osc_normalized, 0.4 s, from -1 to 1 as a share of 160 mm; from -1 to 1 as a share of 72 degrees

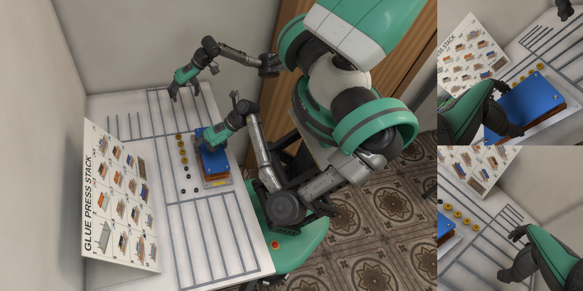R 432 -314 119, -1 0 -100, 100 8 -1, 73, tips 15 3 124, 24 91 126, 7 91 125, -10 40 66, -22 39 59. L 382 -72 75, 1 1 -100, -100 0 -1, 82, tips 15 1 125, 23 -96 126, 7 -96 125, -10 -43 56, -22 -42 50. Base. Camera 585 576 948, -21 -59 -78, -97 25 6

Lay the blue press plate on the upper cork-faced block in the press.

[0.000, 0.000, 0.000, 0.000, 0.000, 0.000, -0.53, 0.000, 0.000, 0.000, 0.000, 0.000, 0.000, 0.000, 0.000, 0.000, 0.000, 0.000, 0.000, 0.000, 0.000, 0.000, 0.001, 0.004, -0.058, 0.000, 0.000, 0.000, -0.40, 0.000, 0.000, 0.000, 0.000, 0.000, 0.000, 0.000, 0.000, 0.000, 0.000, 0.000, 0.000, 0.000, 0.000, 0.000, 0.000, 0.000, 0.000]
